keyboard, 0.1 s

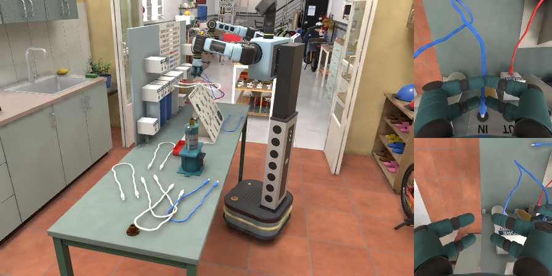R 27 361 2385, -4 100 1, -23 0 -97, 22, tips 19 -19 110, 19 19 109, -19 19 109, -19 -19 109. L -56 487 2188, -1 100 0, -23 0 -97, 0, tips 18 8 108, 19 -6 106, -19 -11 107, -19 10 107. Base. Camera 722, 1 40 92, 100 -3 0

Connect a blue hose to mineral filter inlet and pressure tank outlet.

R> x1 L> a4
